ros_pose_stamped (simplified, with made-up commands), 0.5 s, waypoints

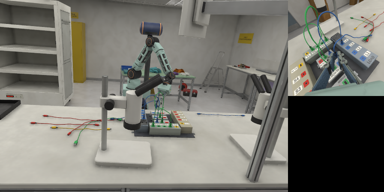R 541 153 138, 67 -43 -61, -52 -86 3, 12. Base. Camera 1801 -111 606, -94 12 -31, 10 99 8
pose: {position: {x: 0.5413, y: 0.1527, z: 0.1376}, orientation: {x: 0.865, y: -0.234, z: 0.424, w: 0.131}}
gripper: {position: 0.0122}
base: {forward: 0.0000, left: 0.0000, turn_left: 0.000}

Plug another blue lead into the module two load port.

pose: {position: {x: 0.5411, y: 0.1546, z: 0.0893}, orientation: {x: 0.859, y: -0.236, z: 0.434, w: 0.133}}
gripper: {position: 0.0000}
